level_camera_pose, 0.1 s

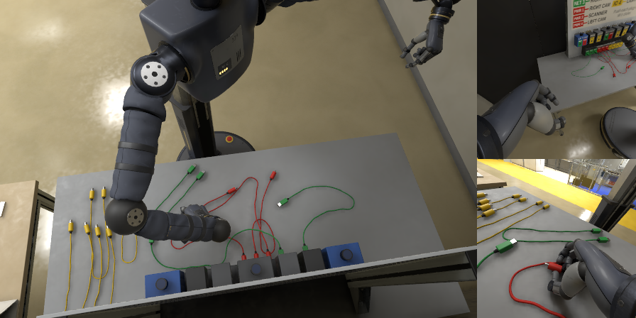R -185 1110 235, -38 91 -18, -43 0 90, 8, tips 17 31 106, 18 64 107, 6 43 75, -10 40 66, -21 39 59. L 586 812 739, -46 88 -9, -18 0 98, 15, tips 15 -25 124, 15 -68 125, 7 -43 74, -10 -40 66, -22 -39 60. Base. Camera 1108, 1 91 41, 100 -1 0
R454777309462591482457500590008t500500500i500500500m500500500r500500500l500500500 L646703435454588491482500598015t500500500i500500500m500500500r500500500l500500500 B500500500

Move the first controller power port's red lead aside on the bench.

R454778308462591482457500590007t500502500i499502500 L646703434454588491482500598015t500501500
